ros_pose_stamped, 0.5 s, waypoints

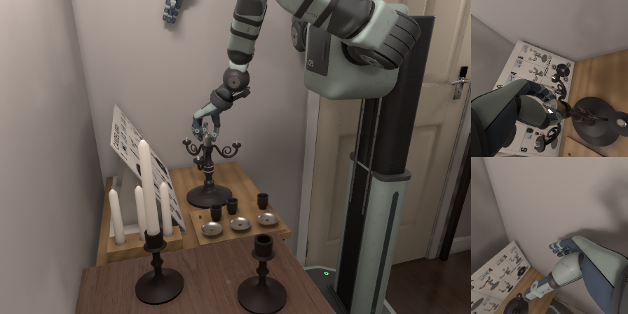R 517 -205 539, 32 34 -89, 20 -94 -28, 81, tips 13 -10 103, 18 89 104, 3 90 105, -11 90 102. L 432 -43 199, -1 0 -100, -86 52 1, 23, tips 14 -22 104, 20 -58 105, 5 -58 105, -9 -34 52. Base. Camera 515 883 515, -16 -91 -38, -98 18 -1
right_pose: {position: {x: 0.5167, y: -0.2054, z: 0.5391}, orientation: {x: -0.969, y: -0.074, z: -0.176, w: 0.160}}
right_gripper: {position: 0.0806}
right_thumb: {thumb_x: 0.0125, thumb_y: -0.0104, thumb_z: 0.1033}
right_index: {index_x: 0.0178, index_y: 0.0890, index_z: 0.1043}
right_middle: {middle_x: 0.0033, middle_y: 0.0896, middle_z: 0.1053}
right_ring: {ring_x: -0.0106, ring_y: 0.0899, ring_z: 0.1022}
left_pose: {position: {x: 0.4320, y: -0.0425, z: 0.1986}, orientation: {x: 0.491, y: -0.871, z: -0.004, w: 0.003}}
left_gripper: {position: 0.0231}
left_thumb: {thumb_x: 0.0143, thumb_y: -0.0224, thumb_z: 0.1044}
left_index: {index_x: 0.0200, index_y: -0.0579, index_z: 0.1052}
left_middle: {middle_x: 0.0051, middle_y: -0.0583, middle_z: 0.1047}
left_ring: {ring_x: -0.0088, ring_y: -0.0337, ring_z: 0.0523}
base: {forward: 0.0000, left: 0.0000, turn_left: 0.000}

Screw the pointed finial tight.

right_pose: {position: {x: 0.5171, y: -0.2054, z: 0.5389}, orientation: {x: -0.969, y: -0.073, z: -0.175, w: 0.160}}
left_pose: {position: {x: 0.4328, y: -0.0426, z: 0.1988}, orientation: {x: -0.008, y: -1.000, z: 0.000, w: 0.004}}
left_gripper: {position: 0.0084}
left_thumb: {thumb_x: 0.0138, thumb_y: -0.0374, thumb_z: 0.1004}
left_index: {index_x: 0.0192, index_y: -0.0519, index_z: 0.1038}
left_middle: {middle_x: 0.0052, middle_y: -0.0526, middle_z: 0.1029}
left_ring: {ring_x: -0.0088, ring_y: -0.0342, ring_z: 0.0494}
base: {forward: 0.0001, left: -0.0001, turn_left: 0.000}
